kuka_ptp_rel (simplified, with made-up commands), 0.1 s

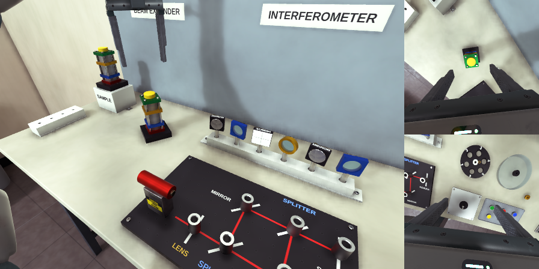R joints 6 133 21 117 140 -90 34, 365 -374 240, 0 0 -100, 0 -100 0, 128. L joints 137 45 -115 74 -62 108 -105, 600 410 256, 0 0 -100, 76 -66 0, 100. Torso joints 513. Base. Head 23 35. Camera 135 34 396, 76 32 -57, 39 -92 0

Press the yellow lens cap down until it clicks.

L: PTP_REL {A1 0.03, A2 -0.02, A3 -0.06, A4 0.01, A5 0.03, A6 -0.03, A7 0.00}
L: GRIP(99.7)
